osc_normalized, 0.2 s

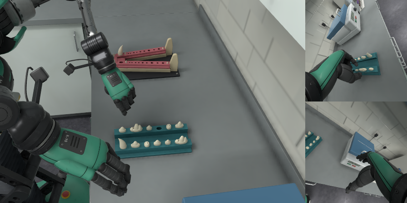R 427 -278 323, 0 0 -100, 100 0 0, 96, tips 15 -12 123, 21 106 124, 4 106 125, -13 107 122, -28 104 102. L 429 71 136, 15 10 -98, -57 82 -1, 12, tips 15 -27 125, 16 -66 126, 7 -44 74, -9 -41 66, -21 -39 59. Camera 537 -549 800, -1 70 -71, 100 4 3

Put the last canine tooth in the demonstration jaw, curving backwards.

[0.000, 0.000, 0.000, 0.000, 0.000, 0.000, -1.00, 0.000, 0.000, 0.000, 0.000, 0.000, 0.000, 0.000, 0.000, 0.000, 0.000, 0.000, 0.000, 0.000, 0.000, 0.000, 0.016, -0.116, -0.023, 0.008, 0.008, -0.220, 0.74, 0.000, 0.000, 0.000, 0.000, 0.000, 0.000, 0.000, 0.000, 0.000, 0.000, 0.000, 0.000, 0.000, 0.000, 0.000]
